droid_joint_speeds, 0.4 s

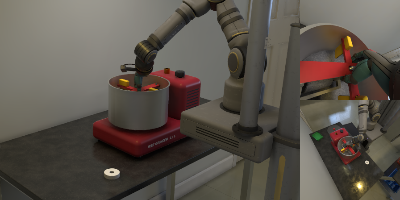R joints 25 39 59 121 92 -64 -52, 456 96 198, 0 0 -100, 75 -66 0, 32, tips 13 15 104, 20 61 105, 5 60 105. Torso joints 587. Base. Camera -670 1234 731, 65 -69 -33, -72 -69 4

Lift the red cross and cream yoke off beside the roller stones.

[0.38, -0.44, 0.43, -0.10, 0.55, -0.03, -0.51, 0.79, 0.003, 0.019, -0.013, -0.001, -0.009, -0.002, -0.001, -0.009, -0.005, 0.000, 0.000, 0.000, 0.000]
